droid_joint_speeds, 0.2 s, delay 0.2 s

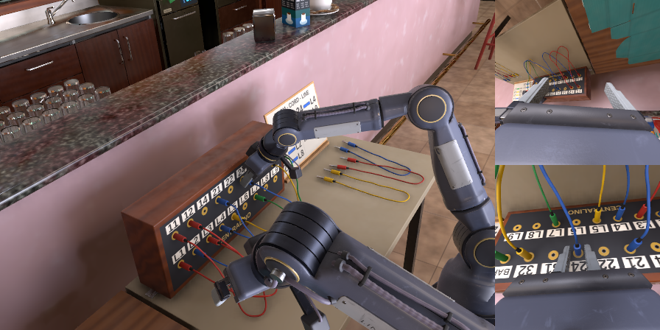R joints -23 33 1 75 -39 51 36, 631 -89 174, 57 0 -82, 0 100 0, 26. L joints -21 -28 -17 91 -10 84 -32, 312 331 326, 53 -28 -80, 47 88 0, 110. Torso joints 322. Base. Camera 2 719 832, 53 -68 -51, -81 -57 -8

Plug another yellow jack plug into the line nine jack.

[-0.03, -0.51, -0.03, 0.51, -0.05, -0.08, 0.05, 0.76, 0.00, 0.01, 0.00, 0.00, 0.00, 0.00, 0.00, 0.00, 0.000, 0.000, 0.000, 0.00]
